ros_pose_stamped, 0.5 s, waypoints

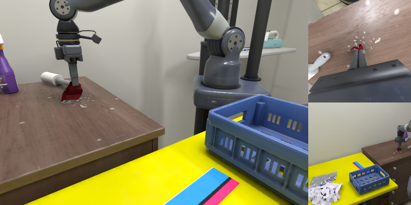R 323 -509 866, 1 0 -100, 74 68 1, 2. Camera 889 -132 1027, -92 -17 -35, -18 98 0
pose: {position: {x: 0.3229, y: -0.5090, z: 0.8656}, orientation: {x: 0.403, y: 0.915, z: 0.001, w: 0.004}}
gripper: {position: 0.0023}

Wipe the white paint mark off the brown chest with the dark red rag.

pose: {position: {x: 0.3579, y: -0.4728, z: 0.8768}, orientation: {x: 0.403, y: 0.915, z: 0.002, w: 0.003}}
gripper: {position: 0.0002}
